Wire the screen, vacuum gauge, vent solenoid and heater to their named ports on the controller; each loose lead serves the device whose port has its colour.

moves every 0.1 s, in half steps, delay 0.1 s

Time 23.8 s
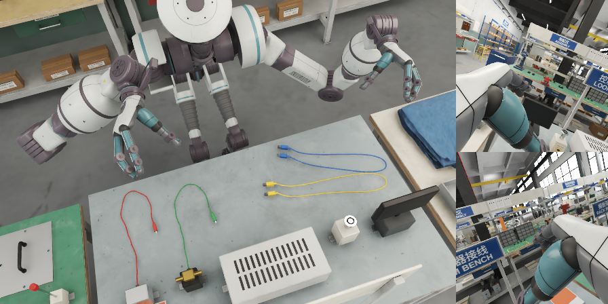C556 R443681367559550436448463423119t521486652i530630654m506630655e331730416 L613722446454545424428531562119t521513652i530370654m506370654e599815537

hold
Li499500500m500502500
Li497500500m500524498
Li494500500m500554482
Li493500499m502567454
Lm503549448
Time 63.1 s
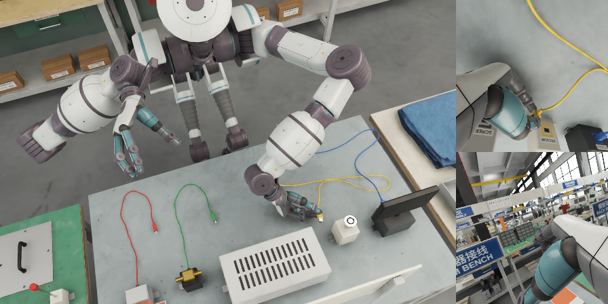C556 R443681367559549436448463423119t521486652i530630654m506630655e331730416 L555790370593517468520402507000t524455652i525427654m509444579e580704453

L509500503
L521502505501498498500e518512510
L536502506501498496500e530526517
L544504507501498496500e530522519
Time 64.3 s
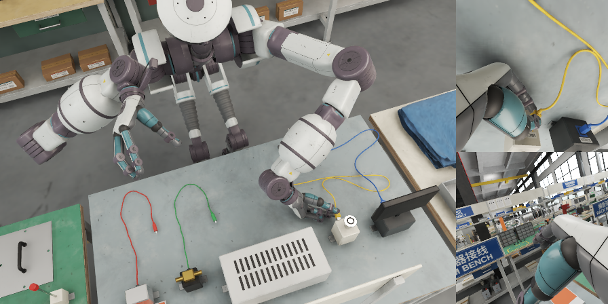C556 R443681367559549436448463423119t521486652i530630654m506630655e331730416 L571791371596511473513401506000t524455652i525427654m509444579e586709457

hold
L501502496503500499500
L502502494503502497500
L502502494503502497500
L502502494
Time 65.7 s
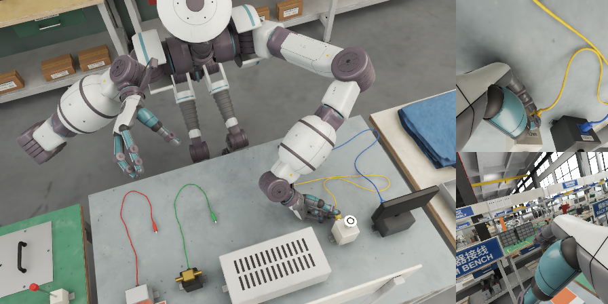C556 R443681367559549436448463423119t521486652i530630654m506630655e331730416 L571791369596511473512401504000t524455652i525427654m509444579e586709456

hold
L503502499504500499500
hold
L501500496502500501500
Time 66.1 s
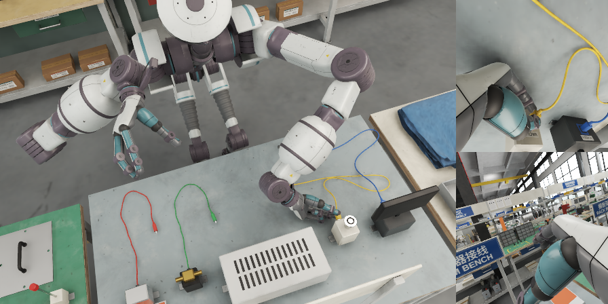C556 R443681367559549436448463423119t521486652i530630654m506630655e331730416 L571791369596511473512401502000t524455652i525427654m509444579e585709456

L501500496
L502500494
L502500494
L500500500
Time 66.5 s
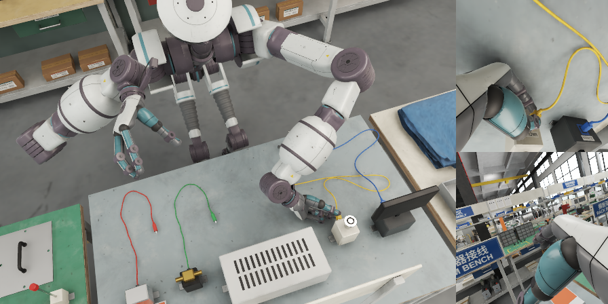C556 R443681367559549436448463423119t521486652i530630654m506630655e331730416 L571791369596512473513401501000t524455652i525427654m509444579e585710456

hold
hold
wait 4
L496498499
L494498500
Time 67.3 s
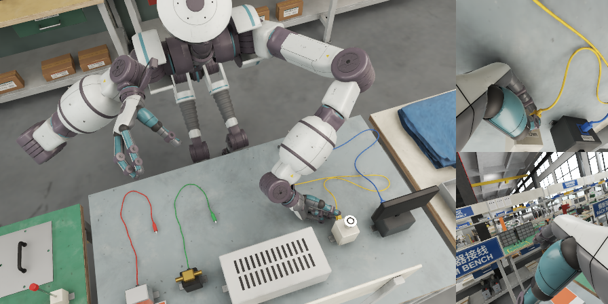C556 R444681367559550436448463423119t521486652i530630654m506630655e331730416 L571791369596512473513401502000t524455652i525427654m509444579e585710456

L491498497
L492500493
L490500492
L490500492503500499500
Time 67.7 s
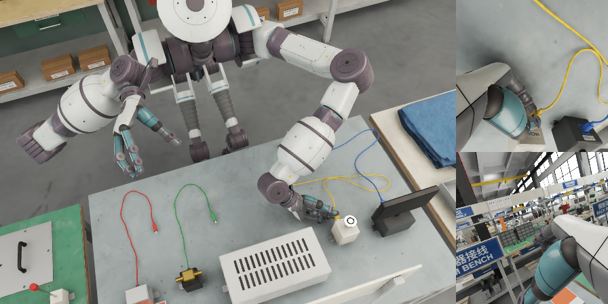C556 R444681367559549436448463423119t521486652i530630654m506630655e331730416 L569791369596512473513401502000t524455652i525427654m509444579e584710455

L498502493505500498500t503471487i505532484
L508504496506500496500
L512502496508500494500
L513500494509500492500
